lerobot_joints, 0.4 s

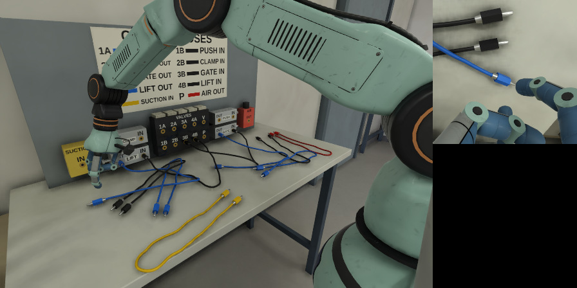R joints -22 52 66 13 51 -71, 579 298 83, 1 24 -97, 10 97 24, 33, tips 0 28 102, 20 11 147, -20 12 147. Torso joints 281. Base. Camera -57 398 413, 72 -59 -37, -63 -77 -1
{"j1.pos": -21.8, "j2.pos": 51.5, "j3.pos": 66.0, "j4.pos": 12.8, "j5.pos": 50.6, "j6.pos": -70.6, "grip.pos": 24, "thumb_x.pos": 0.0, "thumb_y.pos": 28.4, "thumb_z.pos": 102.3, "index_x.pos": 19.7, "index_y.pos": 11.0, "index_z.pos": 146.6, "middle_x.pos": -20.0, "middle_y.pos": 11.8, "middle_z.pos": 146.7, "t1.pos": 281.5, "forward.pos": 0.0, "left.pos": 0.0, "turn_left.pos": 0.0}

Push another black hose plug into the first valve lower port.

{"j1.pos": -22.2, "j2.pos": 52.4, "j3.pos": 64.1, "j4.pos": 12.3, "j5.pos": 50.8, "j6.pos": -67.7, "grip.pos": 24, "thumb_x.pos": 0.0, "thumb_y.pos": 28.6, "thumb_z.pos": 102.0, "index_x.pos": 19.7, "index_y.pos": 10.9, "index_z.pos": 146.7, "middle_x.pos": -19.9, "middle_y.pos": 11.7, "middle_z.pos": 146.7, "t1.pos": 281.5, "forward.pos": 0.0, "left.pos": 0.0, "turn_left.pos": 0.0}
